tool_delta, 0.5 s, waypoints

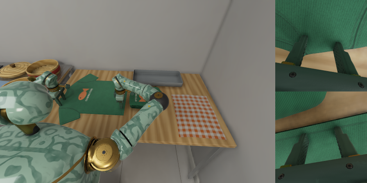R -104 684 610, 0 100 0, -6 0 -100, 49. L -538 686 632, 0 100 1, -6 1 -100, 49. Base. Camera 700, 1 68 74, 100 -1 0

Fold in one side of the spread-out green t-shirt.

R500500503500500500492 L499500503499499500492 B500500500
